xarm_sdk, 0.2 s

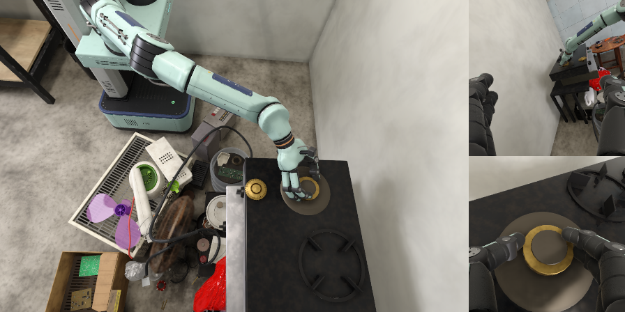R 801 -770 739, 57 -51 -64, -59 -80 11, 62, tips 0 -44 177, 15 31 176, -15 51 179. L 557 37 1011, 39 -92 -7, -86 -34 -38, 152, tips 0 92 177, 15 -91 178, -15 -91 178. Camera 533 -1012 1481, 2 41 -91, 100 5 5
right.set_servo_cartesian([801.4, -769.9, 738.9, 170.0, -49.3, -28.8])
right.set_gripper_position(347)
right.move_thumb(0.0, -44.1, 176.5)
right.move_index(15.2, 30.7, 176.3)
right.move_middle(-15.2, 50.6, 178.6)
left.set_servo_cartesian([556.6, 37.4, 1011.3, -100.3, -67.1, -147.4])
left.set_gripper_position(850)
left.move_thumb(0.0, 92.1, 176.6)
left.move_index(15.2, -90.6, 178.0)
left.move_middle(-15.2, -90.6, 178.0)

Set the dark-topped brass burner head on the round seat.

right.set_servo_cartesian([801.1, -769.7, 737.9, 170.0, -49.2, -28.8])
right.set_gripper_position(354)
right.move_thumb(0.0, -44.6, 176.5)
right.move_index(15.2, 31.7, 176.3)
right.move_middle(-15.2, 51.5, 178.5)
left.set_servo_cartesian([556.7, 37.3, 1011.2, -100.3, -67.1, -147.4])
